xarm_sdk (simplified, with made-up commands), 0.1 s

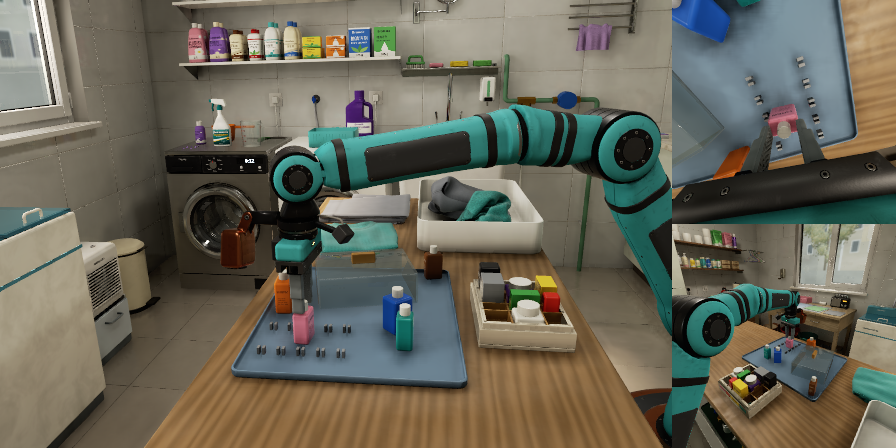R 848 363 900, 0 0 -100, -4 100 0, 34. Base. Camera 541 1150 1293, 28 -91 -29, -96 -29 -3
arm.set_servo_cartesian([848.5, 363.3, 900.0, -180.0, 0.0, -177.4])
arm.set_gripper_position(261)
base.move(0.0, 0.0, 0.0)

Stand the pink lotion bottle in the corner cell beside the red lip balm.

arm.set_servo_cartesian([848.5, 363.3, 899.4, -179.9, 0.4, -177.4])
arm.set_gripper_position(76)
base.move(0.1, 0.2, 0.0)
